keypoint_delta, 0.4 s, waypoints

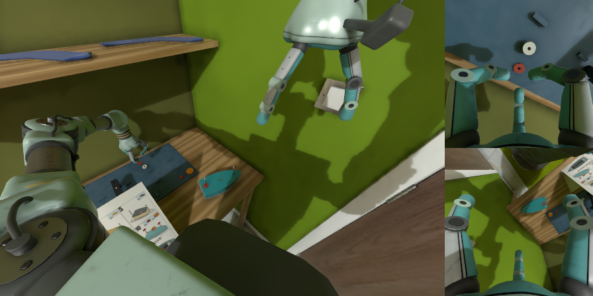R 133 130 252, 0 100 0, -91 0 42, 142, tips 0 -82 147, 71 41 147, -71 41 147. L -460 602 544, 1 100 -1, 28 -1 -96, 34, tips 0 25 132, 21 -12 132, -22 -12 133. Base. Camera 667, 0 70 72, 100 0 0

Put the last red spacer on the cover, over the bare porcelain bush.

R500500500 L491560502500500501496499500t500500500i500501500m501501500 B500500500
